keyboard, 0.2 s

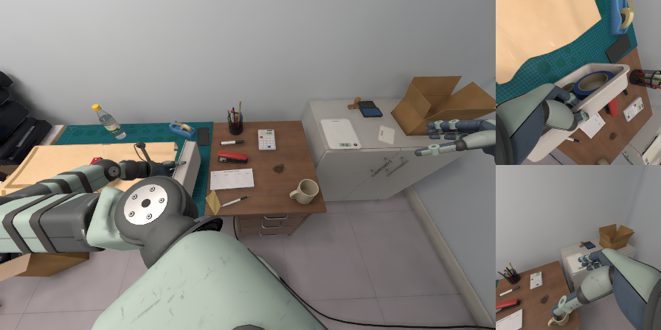R 344 256 224, -58 66 48, 69 9 72, 81, tips 13 -10 103, 18 89 104, 3 90 105, -11 90 102. L -267 615 404, 88 18 44, 27 -95 -17, 0, tips 12 -35 103, 18 -45 105, 2 -42 103, -10 -39 101. Camera 795, 0 84 54, 100 0 0

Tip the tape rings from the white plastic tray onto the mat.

L> s1 q1 l1 middle 0 2 -1
